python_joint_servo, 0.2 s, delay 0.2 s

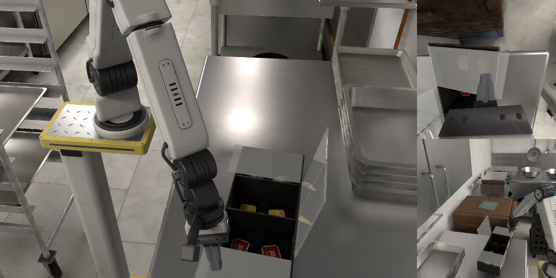R joints 53 25 119 -1 16 -144, 382 -360 1000, 21 -28 -94, -98 -7 -19, 0. Camera 431 -791 1640, -10 77 -63, 99 12 -1
arm.servo_j([0.920, 0.432, 2.072, -0.021, 0.284, -2.509])
arm.gripper.move(0.000)

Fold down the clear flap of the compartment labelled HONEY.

arm.servo_j([0.887, 0.324, 2.055, -0.003, 0.409, -2.528])
